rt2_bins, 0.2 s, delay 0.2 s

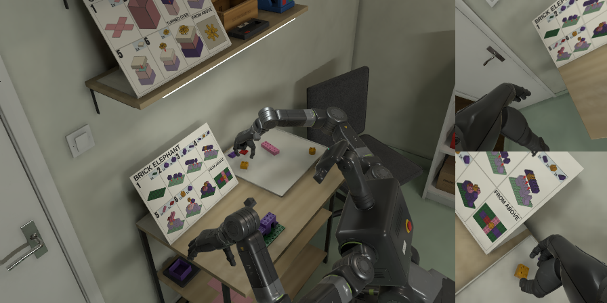R 676 -232 872, -1 0 -100, 100 9 -1, 28, tips 15 17 124, 15 77 125, 6 43 74, -10 40 66, -22 39 60. L 500 411 1015, 0 0 -100, -100 0 0, 96, tips 15 12 123, 21 -106 124, 4 -106 125, -13 -107 122, -28 -104 102. Base. Camera 78 1090 2001, 36 -71 -61, -91 -41 -7

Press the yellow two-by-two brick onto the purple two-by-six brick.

0 128 127 119 128 128 129 179 128 128 128 128 128 128 128 128 128 128 128 128 128 128 128 128 128 128 128 128 128 0 128 128 128 128 128 128 128 128 128 128 128 128 128 128 128 128 128 128
